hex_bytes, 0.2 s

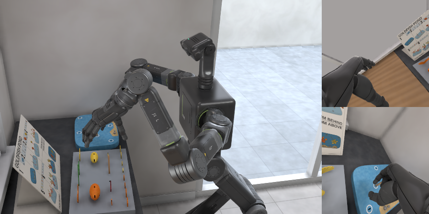R -292 953 1608, -6 100 1, -86 -6 51, 11, tips 15 28 124, 15 65 125, 7 43 72, -10 41 65, -22 40 58. L -154 607 955, 0 100 0, 98 0 20, 96, tips 15 12 123, 21 -106 124, 4 -106 125, -13 -107 122, -28 -104 102. Base. Camera 1089, 1 46 89, 100 -3 0

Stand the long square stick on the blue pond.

9926607D2806814681E298008008008008008008017FF8158017F781180B7FB8127FB7FB803800800800000800800800800800800800800800800800800800800800800800800
